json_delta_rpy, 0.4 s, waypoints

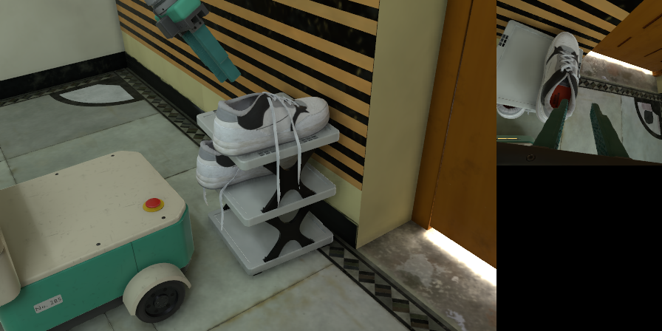R 233 -174 508, 45 -34 -83, -5 -93 35, 40. Camera -215 -977 885, 43 72 -54, 84 -54 -5

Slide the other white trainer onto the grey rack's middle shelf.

{"arm": {"position": {"x": 42.9, "y": -31.3, "z": -101.0}, "rotation": {"roll": -0.1, "pitch": -0.1, "yaw": 0.0}}}
